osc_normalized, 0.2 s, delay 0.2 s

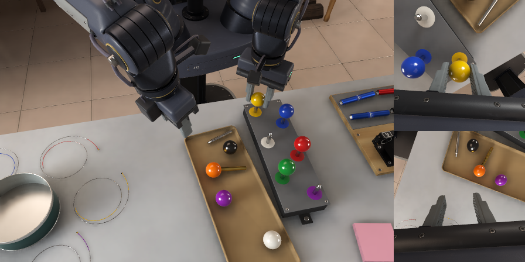R 498 -245 180, -9 21 -97, 93 37 -1, 45. L 428 -18 83, 0 0 -100, -79 -62 0, 34. Camera 870 -350 664, -56 22 -80, 37 93 0

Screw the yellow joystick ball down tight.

[0.000, 0.000, 0.000, 0.000, 0.000, 0.000, 0.19, 0.000, 0.001, 0.000, 0.000, 0.000, -0.660, 0.56]
